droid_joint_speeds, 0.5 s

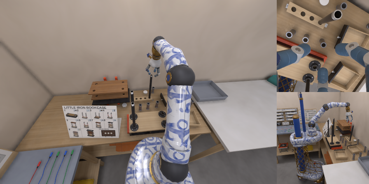R joints 12 34 14 60 -9 76 94, 650 -45 1173, 19 -3 -98, -6 -100 1, 44, tips 0 -30 147, 26 15 147, -26 15 147. Torso joints 583. Base. Head -6 46. Camera 21 143 1609, 69 -7 -72, -10 -100 0

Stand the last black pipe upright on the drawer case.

[-0.07, 0.50, -0.03, -0.61, -0.03, 0.08, -0.13, 0.69, 0.000, 0.000, 0.000, 0.000, 0.000, 0.000, 0.000, 0.000, 0.000, 0.000, 0.000, 0.000, 0.000, 0.00, 0.00]
